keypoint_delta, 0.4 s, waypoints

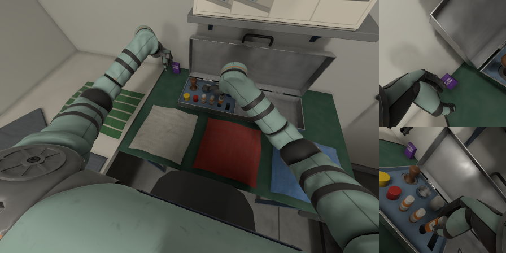R 129 445 395, 0 100 0, 25 0 97, 16, tips 13 25 105, 18 54 105, 3 54 105. L -129 433 592, 1 100 0, -29 0 -96, 36, tips 13 -15 105, 18 -63 105, 3 -64 105. Base. Head 17 54. Camera 542, -3 88 47, 100 4 0

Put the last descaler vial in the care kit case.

R498519500503500515495500486t501508498i500494498m500497499 L501500500501500504498500495t500500500i500500500m500500500 B500500500 E499500
